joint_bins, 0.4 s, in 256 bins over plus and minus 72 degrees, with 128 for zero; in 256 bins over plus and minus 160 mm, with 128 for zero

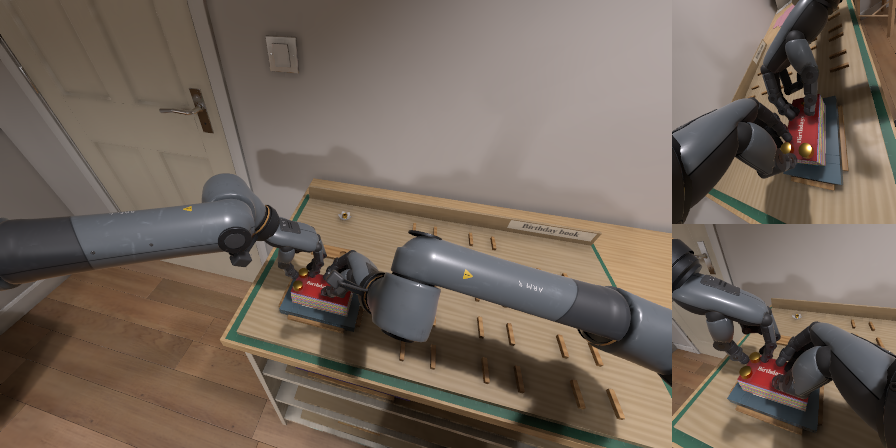R joints 43 54 -53 131 -152 67 -71, 457 25 93, 14 60 -79, 97 -23 0, 14, tips 17 32 124, 25 62 124, 6 63 125, -13 40 66. L joints 62 73 -70 126 86 -45 -5, 492 81 88, -1 1 -100, -34 94 1, 19, tips 17 -28 123, 25 -64 125, 6 -63 125, -13 -40 62. Torso joints 619. Base. Camera 132 3 559, 73 2 -68, 3 -100 0

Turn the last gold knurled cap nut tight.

128 128 128 128 128 128 128 40 128 128 128 128 128 128 128 128 128 128 128 128 122 129 126 137 87 124 184 0 128 125 127 127 130 128 128 129 127 128 128 128 128 128 128 128
